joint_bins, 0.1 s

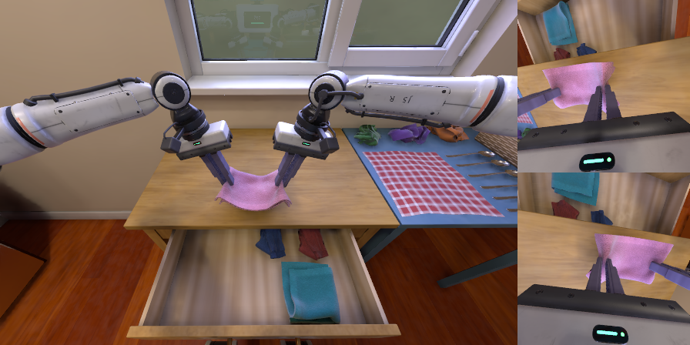R joints 101 30 -102 91 -73 71 -122, 493 -65 909, 0 25 -97, 0 97 25, 10. L joints 90 35 -87 92 100 -79 56, 493 88 911, -1 -29 -96, 0 96 -29, 9. Torso joints 315. Base. Head 0 45. Camera 152 0 1286, 71 0 -71, 0 -100 0

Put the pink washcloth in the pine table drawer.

131 128 124 137 127 123 135 11 127 136 127 141 126 132 132 11 134 128 128 128 128 128
